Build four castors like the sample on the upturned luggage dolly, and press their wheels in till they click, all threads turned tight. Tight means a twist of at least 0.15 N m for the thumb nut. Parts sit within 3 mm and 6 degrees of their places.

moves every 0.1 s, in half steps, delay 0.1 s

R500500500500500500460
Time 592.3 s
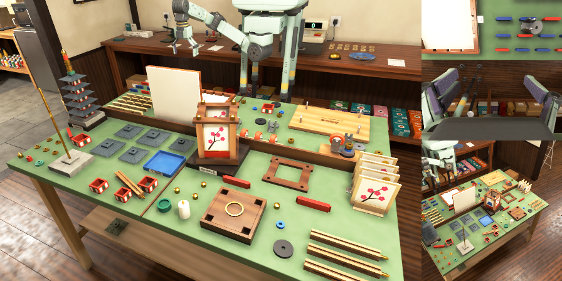C534 R464607627500600500411500545120e508580698

R511502489500500500460
R528506473500500500460
R549512452500500500460
R565518436500500500460e492488483
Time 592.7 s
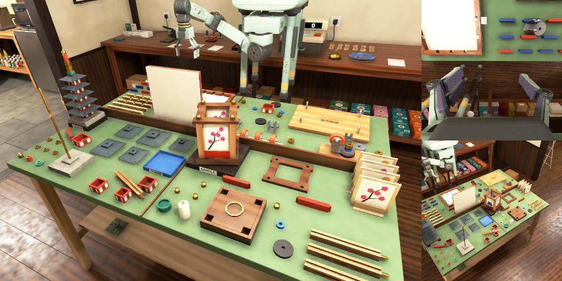C534 R467608624500600500411500545102e508580698

R579520426500500500465e491482479
R587520425e488480472
R588520427e484482468
R591522425e473492460
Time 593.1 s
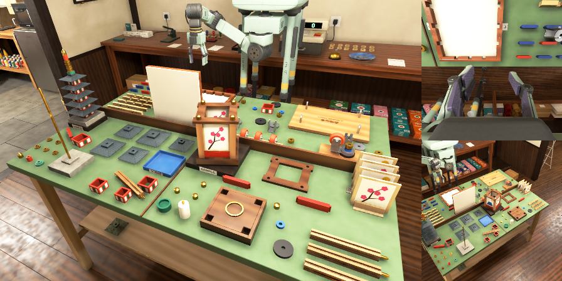C534 R484612608499600500411499545065e506577694

R592522430e462506451
R594522432
R595520436
R595520438e463502430
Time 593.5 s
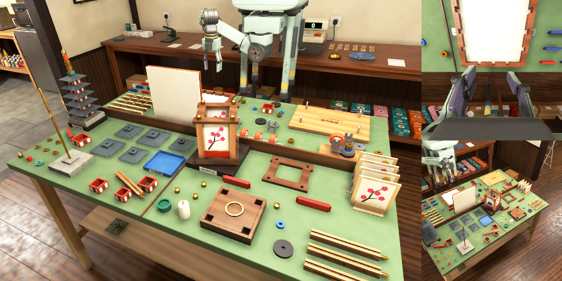C534 R503617594499600501411499545062e499575684

R599520441e464502423
R598522444e465504413
R600520447e470500407
R602520447e470508395
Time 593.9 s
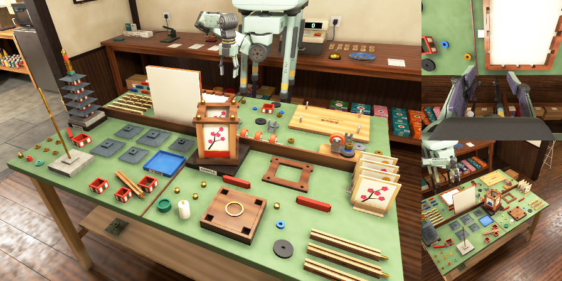C534 R524621582499600501411499545062e492574667

R601520451e477510384
R605520453e482514377
R607520456e495508374
R608522460e506512368
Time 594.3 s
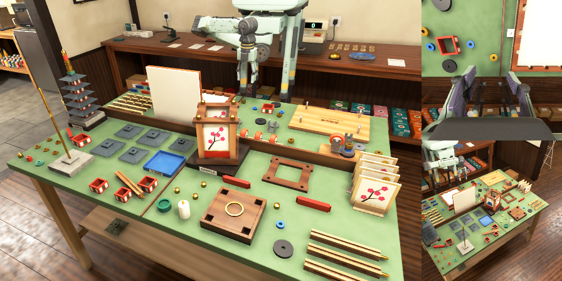C534 R545626572499600500411499545062e488575644

R610522462e512520362
R609522466e526516366
R601524469e538506382
R592532474e539520390
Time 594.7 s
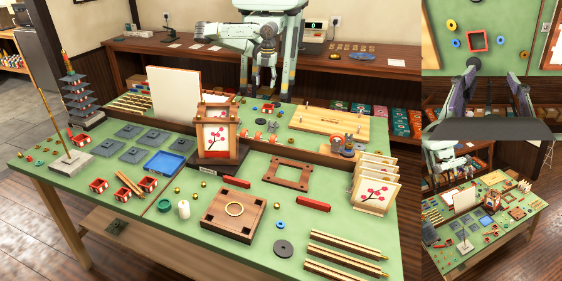C534 R568630565499600500411499545062e491577615

R569538481e529526417
R538542491
R513530496
R500514498
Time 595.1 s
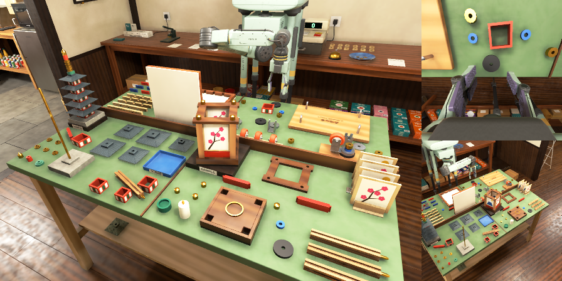C534 R580638561499600500411499545062e498581597

hold
hold
hold
R498522500
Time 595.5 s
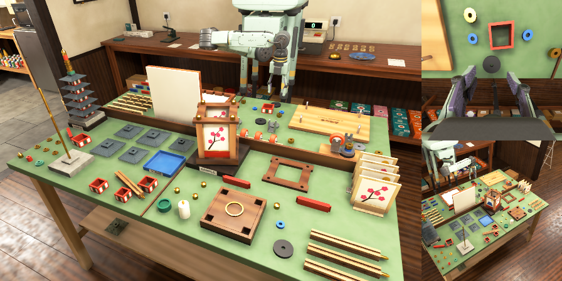C534 R580639561500600500411500545062e497582597

R498546498500498500500
R498562498
R500564498
R500552500
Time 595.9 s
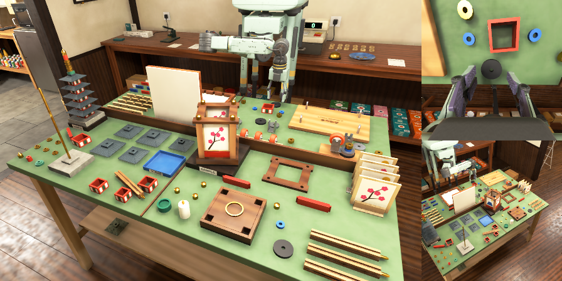C534 R580649561500600500410500544062e497586596

R500536500
R500516500e498502502
hold
hold
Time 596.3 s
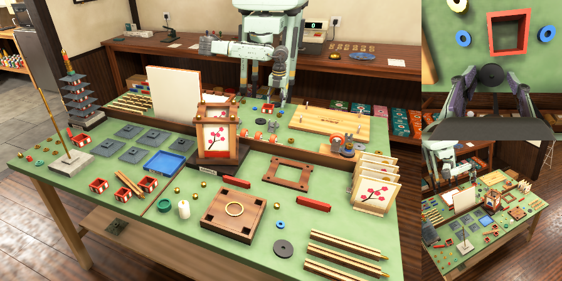C534 R580655561500600500410500544062e496589595

hold
R500500500500500500482
hold
hold
hold
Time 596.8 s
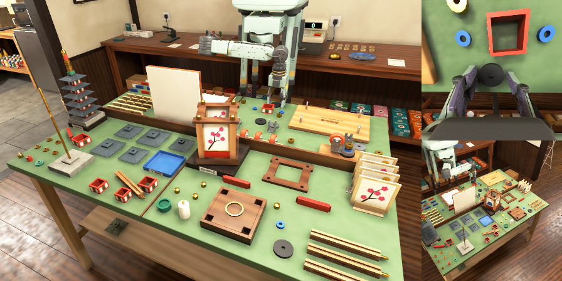C534 R580655561500600500410500544057e496589595

hold
hold
R500500500500500498492
hold
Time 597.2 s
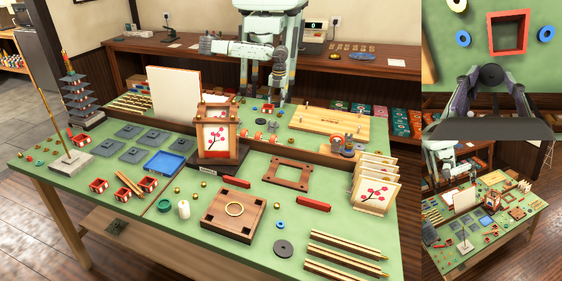C534 R580655561500600500410500544050e496589595

R500498500500500500500
R500482498
R500460498
R500432500
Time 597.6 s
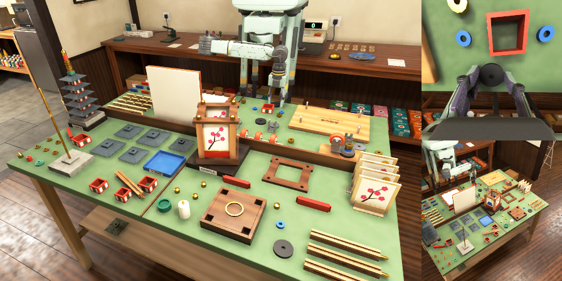C534 R580654561500600500410500544050e496588595

R500416500
R507416493e514460502
R519432482e524462487
R537456463e540470461
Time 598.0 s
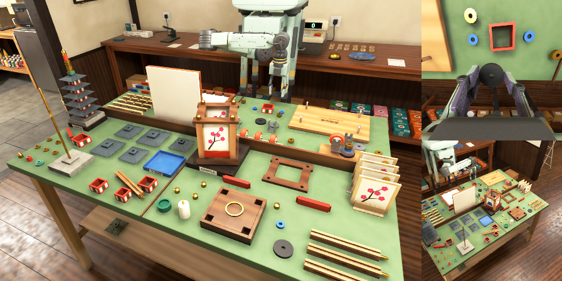C534 R580638560500600500410500544050e498582597

R554478445e551486438
R566492432e560516415
R570498429e563524418
R568502430
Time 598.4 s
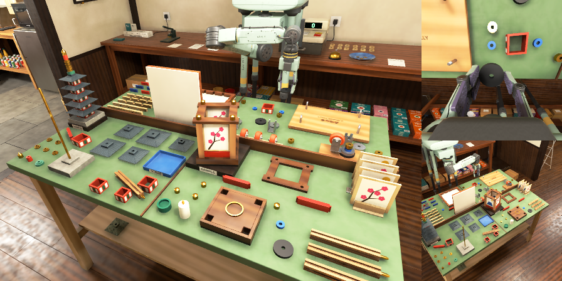C534 R590632550500600501410500544050e508579585

R561502437
R547504454
R531510468
R514508484
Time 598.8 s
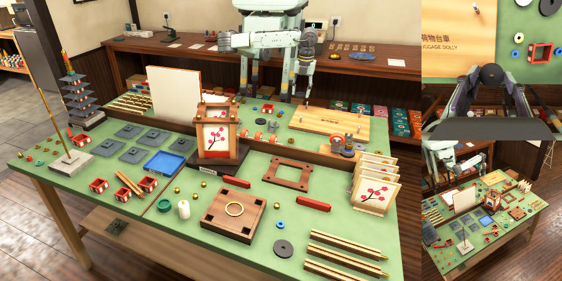C534 R603632537500600501410499544050e521581572

hold
hold
R498500500
hold
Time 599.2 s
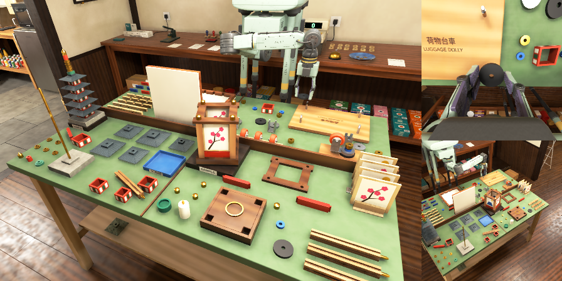C534 R605633535500600500410500544050e522582571

hold
R500500500
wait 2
R517504506500502500500
R535510511
R537520513
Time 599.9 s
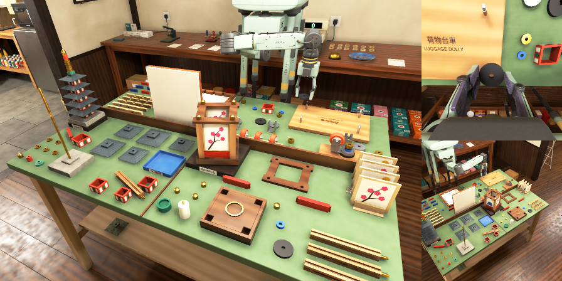C534 R607634536500600500411500545050e523582570

R525528509e513502490
R512528504
R504524501
R502522500
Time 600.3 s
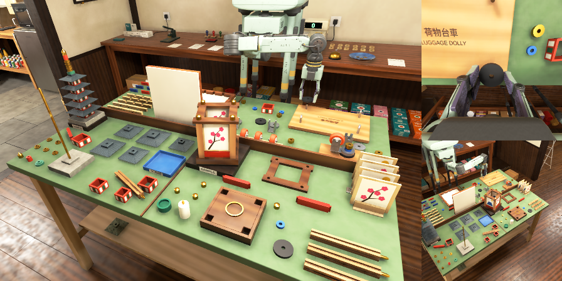C534 R612639538500600500411500545050e527583568

R500520500
R500520500
R500518500
R500512500
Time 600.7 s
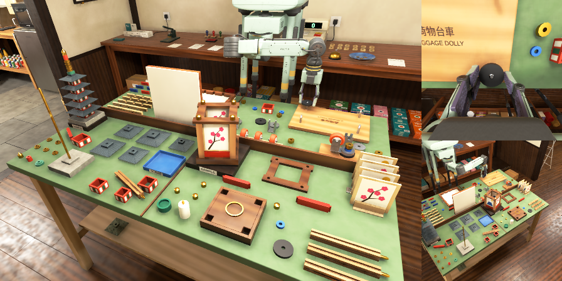C534 R612643538500600500411500545050e526585567

hold
hold
hold
R500512500
R500526500
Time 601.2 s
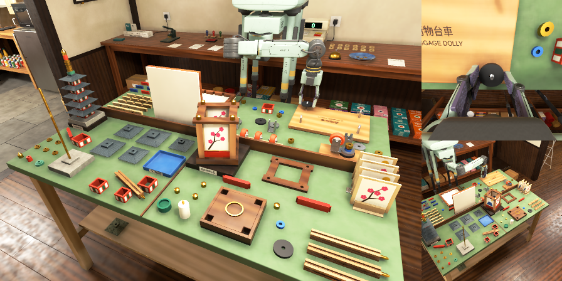C534 R612645538500600500411500545050e526586567

R500530500
R500524500
R500514500
hold
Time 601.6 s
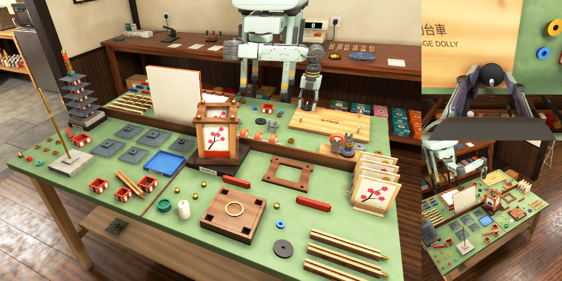C534 R612650538500600500411500545050e526589566

hold
R500502500500500500512
hold
hold
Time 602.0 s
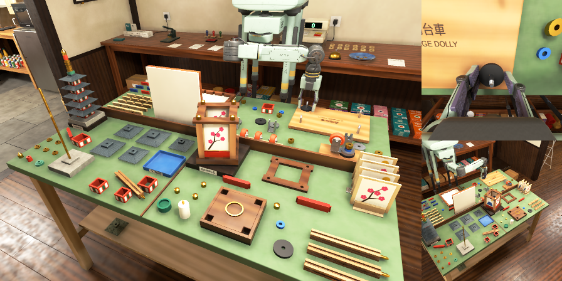C534 R612651538500600500411500545054e526589566

hold
hold
hold
R500488500
R500468500e501480506
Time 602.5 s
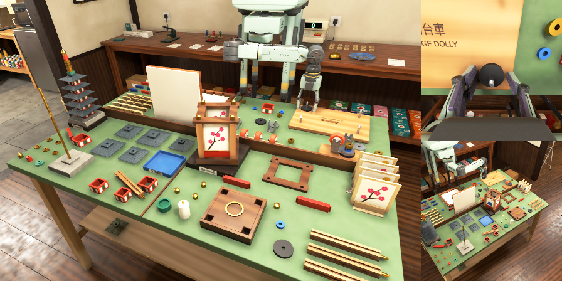C534 R612650538500600500411500545062e526589566

R498442498e501468510
R495424495e500464512
R484426482e498470512
R469450462500498500500e492486511
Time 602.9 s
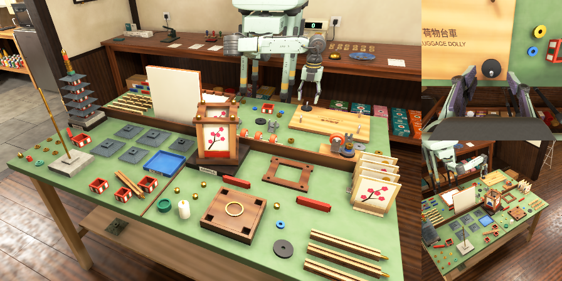C534 R611638537500600500411500545062e526583568

R451472441500494500500e485504508
R439488425500492500500e483510506
R432496418500492500500e485512504
R432500416500492500500e492512501
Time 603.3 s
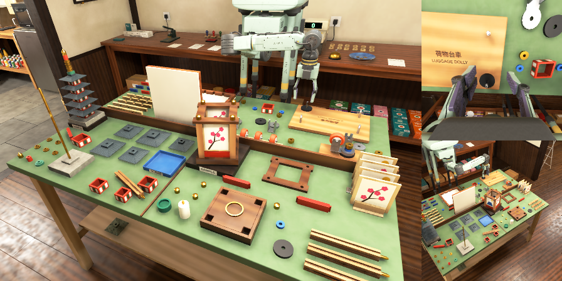C534 R600632524501600500409500541062e524583570

R431500414500492500500
R432498416498492502500
R432502418498492502500
R436506421498492502500e512512487
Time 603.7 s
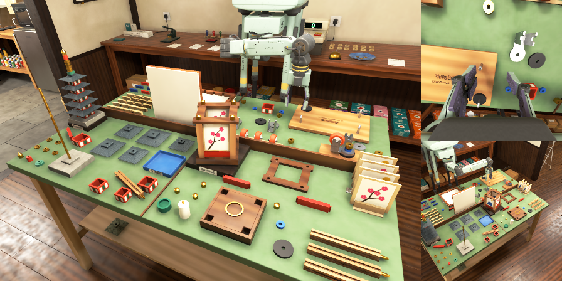C534 R586632506501600500407501536062e522586569

R446508434e514506488
R460506450498496500500e511502491
R478504471
hold
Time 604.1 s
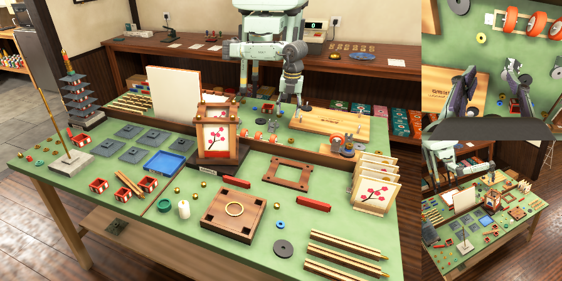C534 R576633494501600501405501532062e525588567

hold
R500500500500500502500
hold
hold
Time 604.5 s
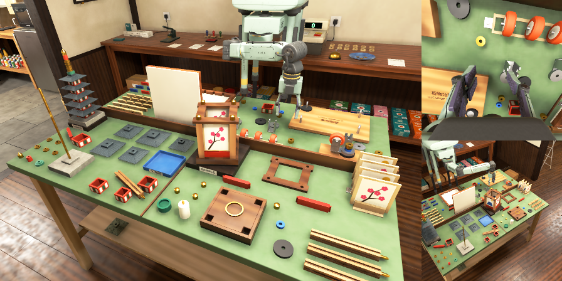C534 R575633493500600500405500532062e525588567

B503502500
B512509500
B524518500
B535527501
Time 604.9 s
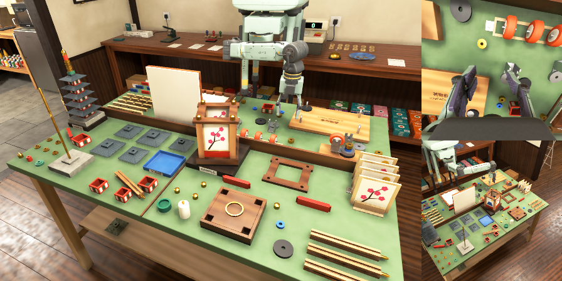C534 R575633492500600500405500532062e525588565

B544533501
B548536501
B546535500
B540531500
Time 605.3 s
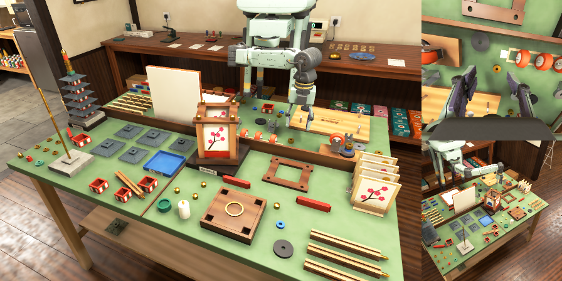C534 R580633470500600500405500532062e530588544

B532524500
B520515500
hold
hold
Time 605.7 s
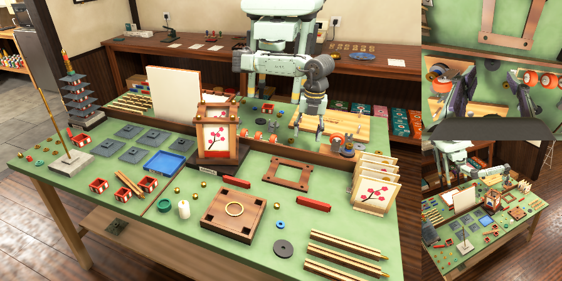C534 R583634452500600501405500532062e533588526

hold
hold
hold
hold
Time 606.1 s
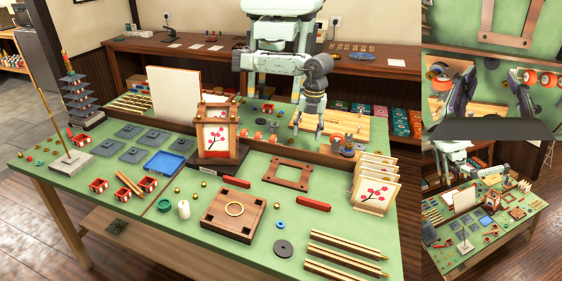C534 R583633453500600500405500532062e533588527

R498496500500496500500
R496496499500492500500
R496512499
R498530500
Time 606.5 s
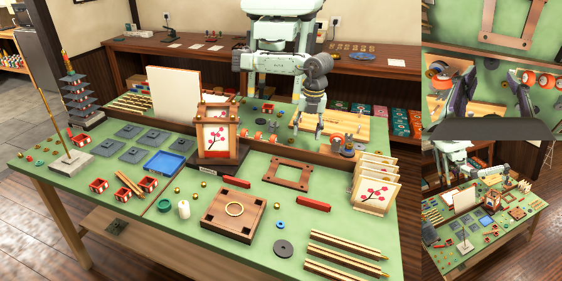C534 R582633453500600500404500529062e533588527

R500536500
R500528500
R500516502
hold
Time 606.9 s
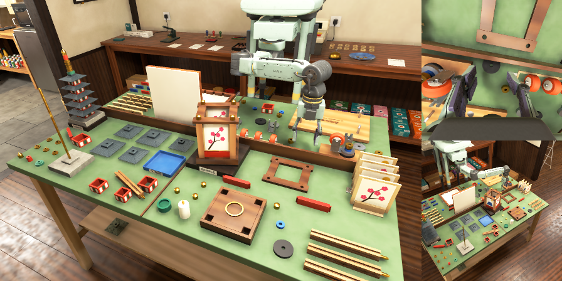C534 R582639453500600500404500528062e532591527

hold
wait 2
R502522498
R502546498500498500500e496518497
R502564500e492524499
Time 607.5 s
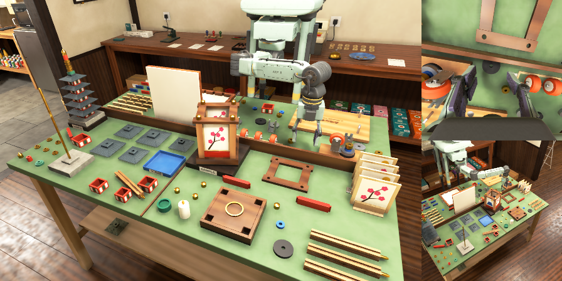C534 R582641453500600500404500529062e531593526

R500562500
R500550500
R500532500
R500516500
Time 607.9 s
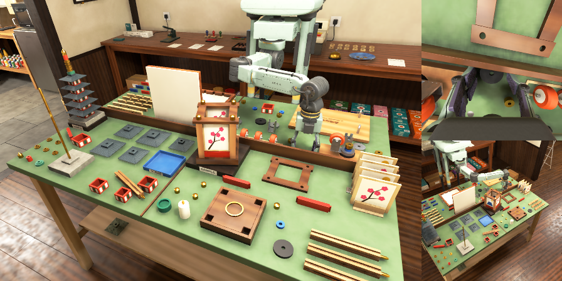C534 R583653453500600500404500528062e530598526

R500506500
hold
hold
R500500500500500500482
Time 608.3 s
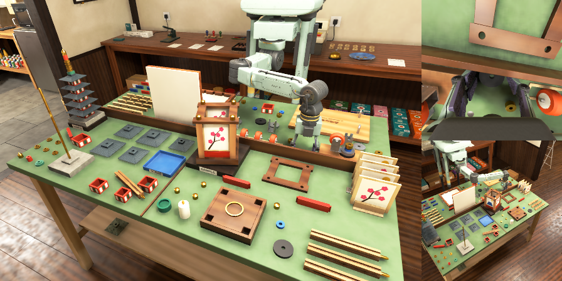C534 R583655453500600500404500528062e530599526

hold
hold
hold
hold
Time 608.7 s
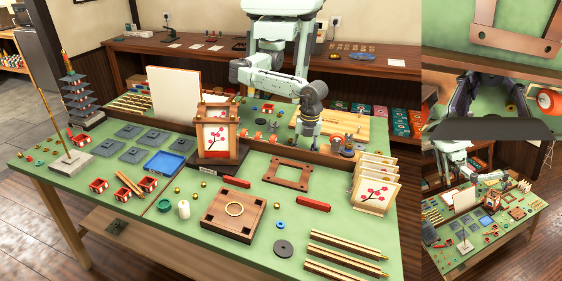C534 R583655453500600500404500528050e530599526

hold
R500496500500500500492
R500478500
R500454500
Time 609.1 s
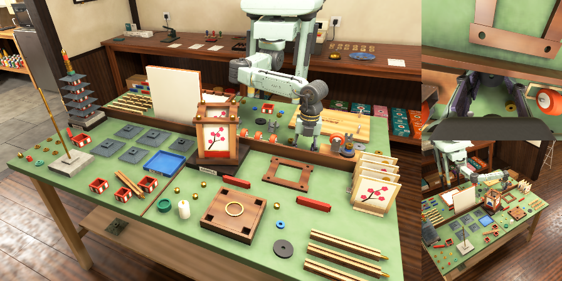C534 R583655453500600500404500528050e530599526

R500426500e507460505
R502406502e514448504
R508398515e511446508
R520408531e507454511
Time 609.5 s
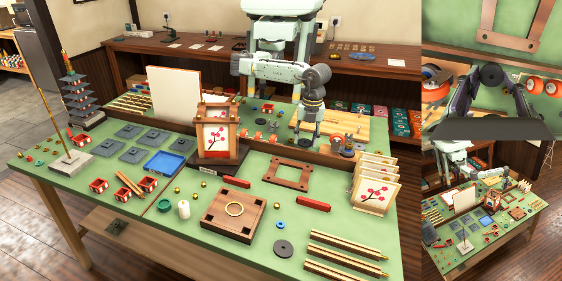C534 R583638454500600500404500528050e531592527

R534422549e500458514
R546436565e496464516
R551460569e496472514
R557480570
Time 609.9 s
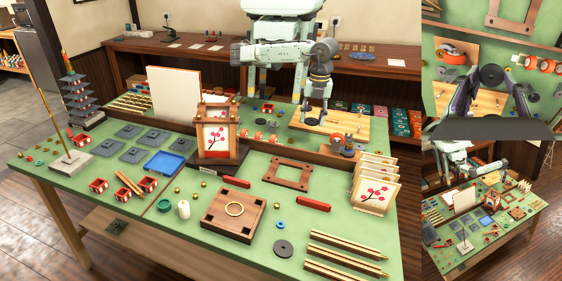C534 R590623465500600499404500528050e531583529

R565500571
R573510574e506494499
R579516573e515492494
R585518572e526492487
